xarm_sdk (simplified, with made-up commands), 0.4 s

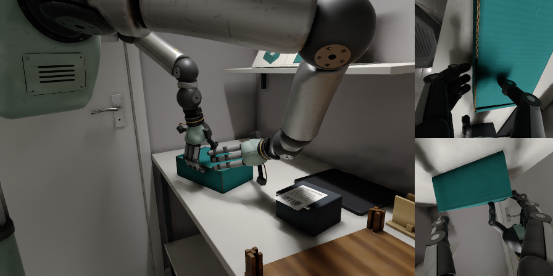R 534 -138 890, 21 89 -40, -95 28 13, 126, tips 0 -77 145, 23 74 147, 0 76 146, -23 89 139. L 499 -38 866, 22 -1 -97, 97 -7 22, 50, tips 0 35 145, 23 -33 146, 0 -33 146, -23 -33 146. Base. Camera -128 -653 1186, 70 67 -26, 68 -73 -6
right.set_servo_cartesian([533.7, -138.0, 890.2, 161.9, 65.3, -122.9])
right.set_gripper_position(850)
right.move_thumb(0.0, -76.7, 144.5)
right.move_index(23.0, 74.0, 146.7)
right.move_middle(0.0, 75.8, 145.6)
right.move_ring(-23.0, 89.4, 138.5)
left.set_servo_cartesian([499.4, -37.8, 865.5, 167.1, -0.6, 85.9])
left.set_gripper_position(339)
left.move_thumb(0.0, 35.0, 145.2)
left.move_index(23.0, -32.9, 146.2)
left.move_middle(0.0, -33.0, 146.3)
left.move_ring(-23.0, -32.9, 146.4)
base.move(0.0, 0.0, 0.0)

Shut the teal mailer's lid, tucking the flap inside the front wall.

right.set_servo_cartesian([532.3, -143.3, 892.2, 162.8, 65.1, -122.1])
right.move_thumb(0.0, -76.4, 144.6)
right.move_index(23.0, 73.4, 146.8)
right.move_middle(0.0, 75.5, 145.8)
right.move_ring(-23.0, 88.9, 138.8)
left.set_servo_cartesian([496.9, -39.3, 860.4, 167.7, -0.8, 86.0])
left.move_thumb(0.0, 34.9, 145.4)
left.move_index(23.0, -33.2, 146.2)
left.move_middle(0.0, -33.4, 146.4)
left.move_ring(-23.0, -33.3, 146.4)
base.move(0.0, -0.1, 0.0)
